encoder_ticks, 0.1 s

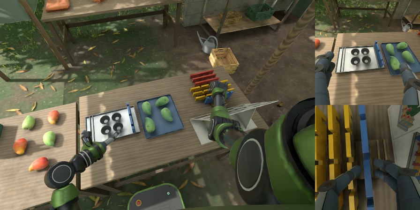R joints 32 29 47 8 -31 133, 612 -603 80, 0 -42 -91, -100 -1 0, 24, tips 0 -21 146, 12 21 147, -12 21 146. L joints 10 -31 141 57 -79 53, 422 150 318, 81 -14 -57, -17 -98 0, 126, tips 0 75 145, 12 -74 147, -12 -74 147. Torso joints 816. Base. Head -16 57. Camera 101 -21 959, 53 -15 -84, -27 -96 0
2413,2382,2585,2140,1697,3561,24,0,-21,146,12,21,147,-12,21,146,2165,1697,3647,2695,1153,2649,126,0,75,145,12,-74,147,-12,-74,147,816,0,0,2048,1870,2694

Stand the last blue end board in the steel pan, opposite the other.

2413,2386,2570,2143,1709,3557,24,0,-21,146,12,21,147,-12,21,146,2165,1697,3647,2695,1153,2649,126,0,75,145,12,-74,147,-12,-74,147,816,0,0,2048,1870,2694
